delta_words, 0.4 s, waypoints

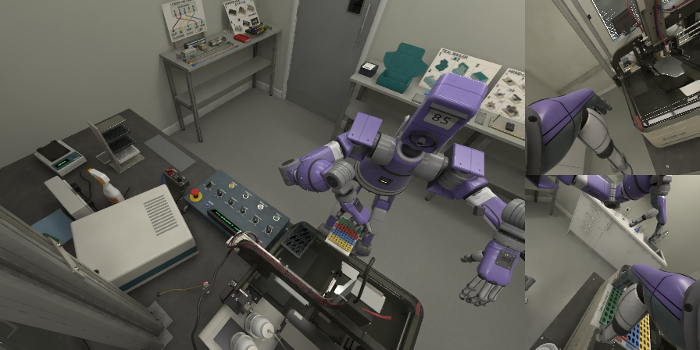R 350 749 413, -5 100 -6, 80 0 -59, 80, tips 15 0 125, 23 95 126, 6 95 125, -11 43 56. L 612 677 217, 0 100 0, 46 0 89, 96, tips 15 12 123, 21 -106 124, 4 -106 125, -13 -107 122. Base. Camera 1855, 4 77 64, 100 -5 0

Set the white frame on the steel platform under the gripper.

R left 1 away 1 tipaway 0 close 14t501520501i499490501m500490500r500500500 L left 1 up 1 away 1 B515544505
